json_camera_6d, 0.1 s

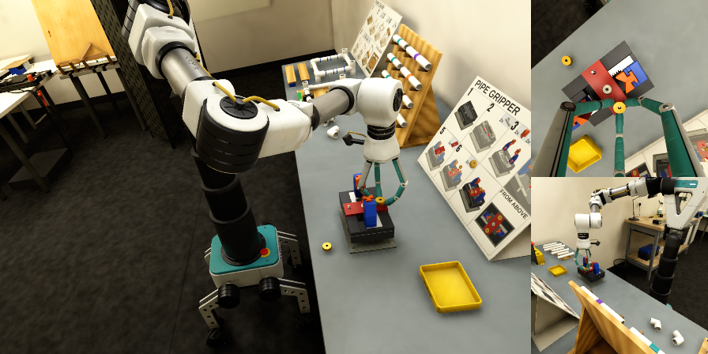R 300 59 907, 19 78 60, 89 -40 23, 22, tips 0 -18 200, 15 9 200, -14 8 200. Base. Camera 740, -19 -78 -59
{"arm": {"position": [0.300, 0.059, 0.907], "rotation": [-0.417, -0.486, 0.768, 0.888, -0.397, 0.232], "gripper": 0.022, "thumb": [0.000, -0.018, 0.200], "index": [0.015, 0.009, 0.200], "middle": [-0.014, 0.008, 0.200]}, "base": [0.000, 0.000, 0.000]}

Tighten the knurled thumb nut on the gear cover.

{"arm": {"position": [0.300, 0.059, 0.907], "rotation": [-0.417, -0.486, 0.768, 0.888, -0.397, 0.232], "gripper": 0.005, "thumb": [0.000, -0.006, 0.196], "index": [0.002, 0.002, 0.195], "middle": [-0.003, 0.001, 0.195]}, "base": [0.000, 0.000, 0.000]}
